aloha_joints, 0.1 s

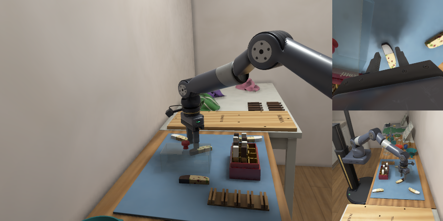R joints 28 71 37 0 72 111, 631 -303 52, 0 -1 -100, 66 -75 0, 42. Torso joints 505. Base. Camera 360 604 463, 37 -89 -27, -93 -36 -8
[0.486, 1.237, 0.648, -0.007, 1.254, 1.933, 0.38, 0.505, 0.000, 0.000, 0.000]

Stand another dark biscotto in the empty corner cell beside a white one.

[0.486, 1.265, 0.636, -0.007, 1.238, 1.941, 0.38, 0.505, 0.000, 0.000, 0.000]
